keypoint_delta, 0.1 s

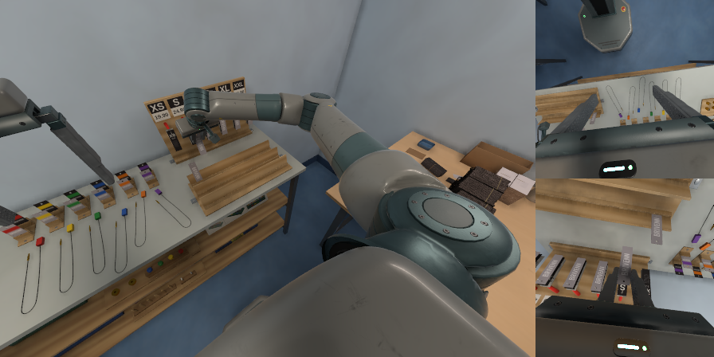R -282 440 600, -36 79 50, -81 0 -59, 27. L -353 248 179, 0 100 0, -80 0 -60, 128. Base. Camera 620, 0 75 66, 100 0 0

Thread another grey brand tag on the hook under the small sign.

R492510504486484514494484519 L500500500 B500500500
